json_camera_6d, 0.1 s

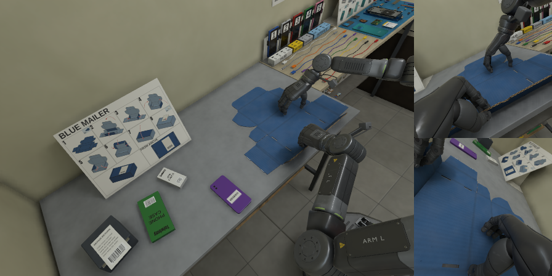R 390 -131 1028, 14 63 76, -94 32 -9, 70, tips 15 5 124, 21 90 125, 4 89 125, -12 90 122, -28 91 109. L 397 7 864, 24 30 92, 58 72 -39, 0, tips 15 -34 124, 21 -46 124, 5 -47 124, -12 -47 121, -28 -49 110. Base. Camera 1575, -14 -63 -76
{"right": {"position": [0.390, -0.131, 1.028], "rotation": [0.299, 0.707, -0.641, -0.944, 0.317, -0.090], "gripper": 0.070, "thumb": [0.015, 0.005, 0.124], "index": [0.021, 0.090, 0.125], "middle": [0.004, 0.089, 0.125], "ring": [-0.012, 0.090, 0.122], "little": [-0.028, 0.091, 0.109]}, "left": {"position": [0.397, 0.007, 0.864], "rotation": [0.780, -0.626, -0.001, 0.576, 0.719, -0.390], "gripper": 0.000, "thumb": [0.015, -0.034, 0.124], "index": [0.021, -0.046, 0.124], "middle": [0.005, -0.047, 0.124], "ring": [-0.012, -0.047, 0.121], "little": [-0.028, -0.049, 0.110]}, "base": [0.000, 0.000, 0.000]}

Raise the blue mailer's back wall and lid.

{"right": {"position": [0.392, -0.125, 1.034], "rotation": [0.300, 0.709, -0.638, -0.944, 0.318, -0.091], "gripper": 0.070, "thumb": [0.015, 0.004, 0.124], "index": [0.021, 0.090, 0.125], "middle": [0.004, 0.089, 0.125], "ring": [-0.012, 0.090, 0.122], "little": [-0.028, 0.092, 0.108]}, "left": {"position": [0.401, 0.011, 0.867], "rotation": [0.761, -0.647, -0.048, 0.552, 0.684, -0.477], "gripper": 0.000, "thumb": [0.018, -0.062, 0.111], "index": [0.019, -0.031, 0.117], "middle": [0.005, -0.042, 0.121], "ring": [-0.012, -0.043, 0.119], "little": [-0.028, -0.049, 0.110]}, "base": [0.000, 0.000, 0.000]}
